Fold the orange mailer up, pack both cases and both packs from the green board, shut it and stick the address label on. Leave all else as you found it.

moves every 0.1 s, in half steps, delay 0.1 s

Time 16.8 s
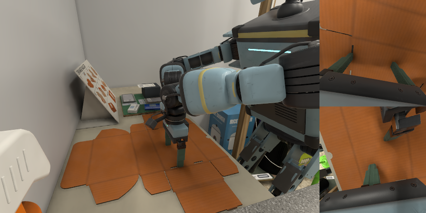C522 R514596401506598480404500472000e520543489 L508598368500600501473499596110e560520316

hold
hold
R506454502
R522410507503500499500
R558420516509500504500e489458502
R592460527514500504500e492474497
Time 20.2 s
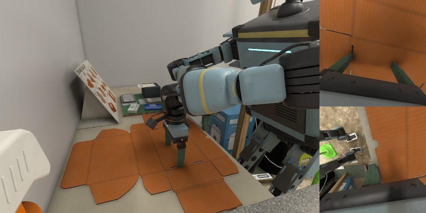C522 R547599410500600500404500472000e521545484 L508598368500600500473499596110e560520316

R486498496
R492490497
R491478496
R488470497
R484464495e491472496
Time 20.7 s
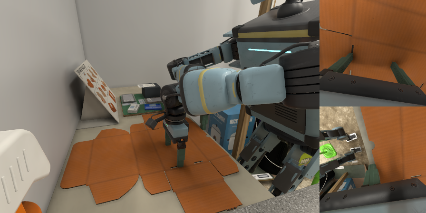C522 R545597410501600500404501472000e520544483 L508598368500600500473499596110e560520316

R480460494
R473460490496500500500
R465462487491500499500
R458470487487500499500
R452478486487500499500
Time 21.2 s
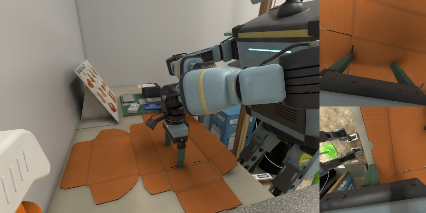C522 R541587409502600499404501472000e518538484 L508598368499600500472499596110e560520316

R449488483487502499500
R444496483486502500500
R440504482486502500500
R443508485488502500500
R442512486489502498500
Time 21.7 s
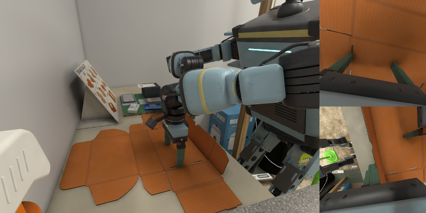C522 R530583405505599486404501471000e519536489 L508598368499600500472499596109e560520316

R444518487491502499500
R448526488496502500500
R454534489
R464540493500500500500
R473544494
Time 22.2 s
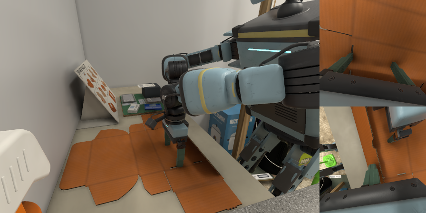C522 R517587402506598480404500472000e519539489 L508598368499600500472499596109e560520316

R482548498
R490554501
R493552503
hold
hold
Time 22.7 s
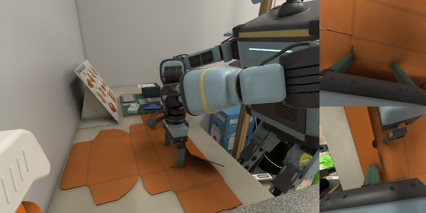C522 R514591400505598479404499472000e520541489 L508598368499600500472499596109e560520316

hold
hold
hold
R502536504
hold
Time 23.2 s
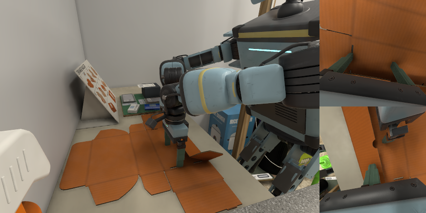C522 R513593400504598479404498472000e520541489 L508598368499600500472499596109e560520316

hold
hold
R506528506
R506530506
hold
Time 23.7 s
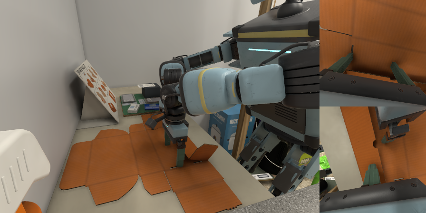C522 R512593400504598479404498472000e520542489 L508598368499600500472499596109e560520316

hold
hold
R507526507e500502500
R507510507
R510488507
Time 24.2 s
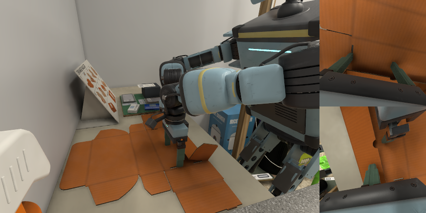C522 R512593400504598479404498472000e520541489 L508598368499600500472499596109e560520316

R525468509
R542454513
R556458517504500498500
R562466519506500499500
R558464516504500500500
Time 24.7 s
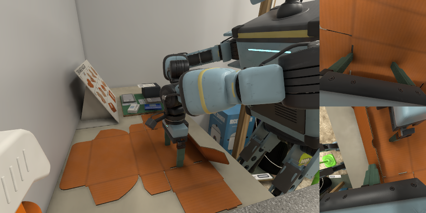C522 R521585403505598481404500472000e519537491 L508598368499600500472499596109e560520316

R549460513
R528474509
hold
hold
hold
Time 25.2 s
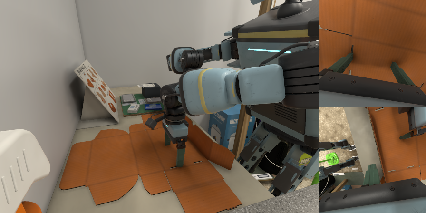C522 R532577406505598483404500472000e519535492 L508598368499600500472499596109e560520316

hold
R493474515505542496540e497480508 L504488498498502499473
R485450531509584494540e497466512 L504450498
R482456539510598495540e500472519 L500416500500498500500
R486482541512598493540e504486517 L508412498500494500500
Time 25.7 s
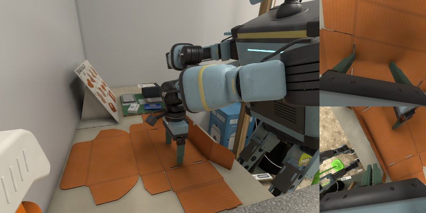C522 R530572409502599485400502503012e518531493 L508593368500600500473500596092e560517315

R483502541513600492540e505496518 L525424490497474501500
R481510540512602493540e507500519 L542440479496454502500
R484516540510602495527e507504519 L556466472493438503500
R486514536509600497500 L565486470492430505500e529470462
R487512535509600501500 L567498470495426504500e531474463
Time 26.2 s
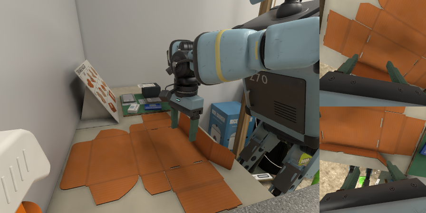C522 R525570420498600495444503583082e520529499 L517575364498600497444502583082e566504307

R487508532508600503500 L566496469495424504500
R490510530507600504500 L568500468493424503500
R491508528505600508500e503484514 L568500468493426503500
R493506526503600509500e501478513 L567504470495426504500
R493510526505600510500e502494508 L566512471495428504500
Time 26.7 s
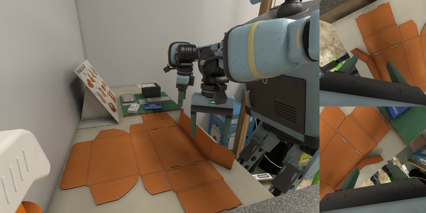C522 R522573429495600505534497594082e521529503 L535574355499599490404502527082e574499297

R494530524506596509500e506516506 L550534478496446502500
R493546522505586508500e507524507 L530550486496466502500
R496556514502552504500 L515554495498484499500
R498556506502518501500 L504542498
R500534500 L500522500500500500500
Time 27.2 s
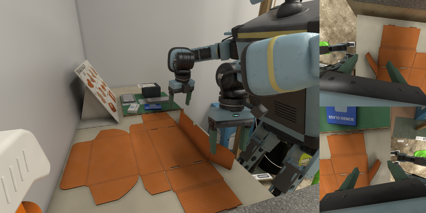C522 R520582435495599513590499543082e523532505 L547583350502599487401500485082e578502293

hold
R501502498 L500502500
hold
hold
R500500500
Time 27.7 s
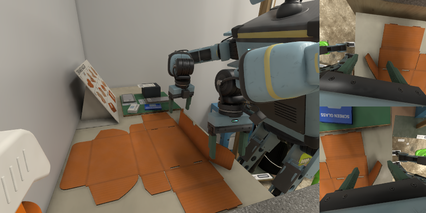C522 R520586435495599513591499542082e523534505 L547586350502599486401500485082e578504293

R502500501
R502498501
hold
hold
hold
R498502499500500500460 L498500499500500500460
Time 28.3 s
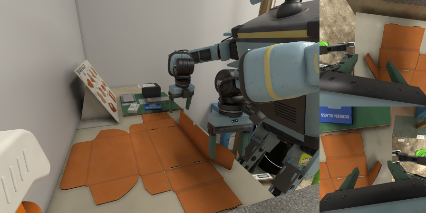C522 R521586435495599513591499542082e523534505 L547586350502599487401500485082e577504293

R496502500500500500460 L495500497500500500460
R494500501500500500460 L493500496500500500460
R494500501499500502460 L494500494500500500460
R493500500499500502460 L494502494500500500460
R494502498500500500467 L493502496500500500469
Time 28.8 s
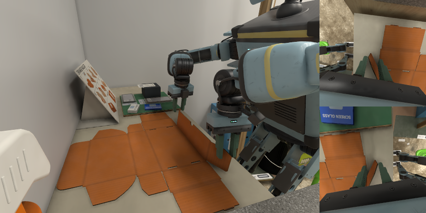C522 R519586435494599513591500542026e523534505 L545586349502599486401500485024e578504293

R494500498 L493500496e499496502
R496502495498494499500 L491504499500506500500e498492503
R487506487498472499500 L480504494500528500500
R475506476498448499500 L468504491500552500500
R473506468498436499500 L465504492498564499500
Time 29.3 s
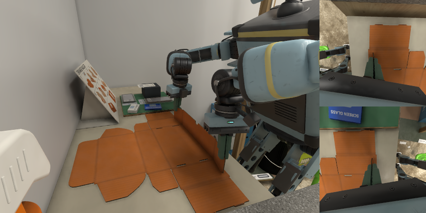C522 R516585434492599512584500554002e523533505 L542586347500599486400500499002e578503293

R473506464498432499500 L463504495498568499500
R477506461498434499500 L465502499497568501500e494496506
R481506459497434501500e488490478 L467502503499568502500e493494507
R484506459499434502500 L467502507499568502500e493498507
R488504456499434502500 L470502509499568502500e493500507
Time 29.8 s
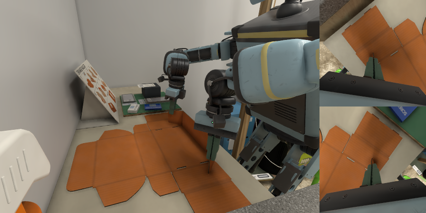C522 R510585424488599505537500593002e520531499 L533586347493599490418500558002e577503293

R491504456499434502500 L472502513498568503500
R495504456500434500500 L476502515499566502500
R498504456500434500500 L479502517499566502500
R504504457497434501500 L484502518499566502500e492502509
R507504459497434501500 L487502520499566502500e492498509
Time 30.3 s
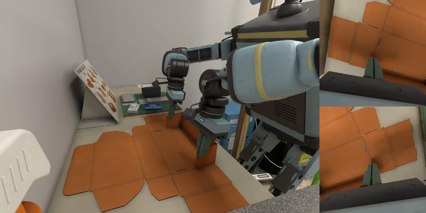C522 R509585413487599497476500597002e518530493 L527586352488599497468499595002e576504295

R512504460500434500500 L491502521499568502500e493502507
R515504462500434500500 L496502521499568502500e497500505
R518504464499432502500 L501502520499566502500
R521504471500432500500 L506502523499566502500
R526504479500434500500 L513504528498568499500
